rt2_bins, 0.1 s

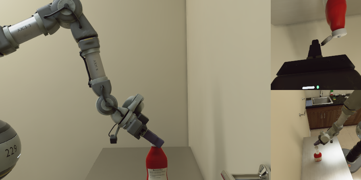R 636 88 212, 77 9 -63, -12 99 0, 0. Camera 627 -846 499, -7 99 -11, 100 7 -4

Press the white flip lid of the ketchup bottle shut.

0 128 129 131 128 128 128 252
